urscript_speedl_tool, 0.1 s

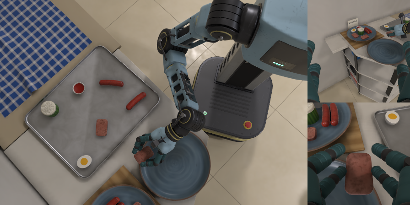R -35 1006 48, -69 55 -47, -56 0 83, 34, tips 19 -25 131, 19 25 131, -19 26 131, -19 -26 131. L 473 767 -62, -94 25 -22, -21 5 98, 112, tips 19 66 131, 19 -66 131, -19 -66 131, -19 66 131. Base. Camera 1104, 0 97 22, 100 0 0

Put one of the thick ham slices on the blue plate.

speedl(in_tool([-0.065, -0.204, -0.091, 0.17, -0.01, -0.11]), a=5) # right
rq_move(178) # right
set_thumb([0.000, 0.000, 0.000]) # right
set_index([0.000, 0.000, 0.000]) # right
set_middle([0.000, 0.000, 0.000]) # right
set_ring([0.000, 0.000, 0.000]) # right
speedl(in_tool([0.000, 0.000, 0.000, 0.00, 0.00, 0.00]), a=5) # left
rq_move(0) # left
set_thumb([0.000, 0.000, 0.000]) # left
set_index([0.000, 0.000, 0.000]) # left
set_middle([0.000, 0.000, 0.000]) # left
set_ring([0.000, 0.000, 0.000]) # left
set_base([0.000, 0.000, 0.00])
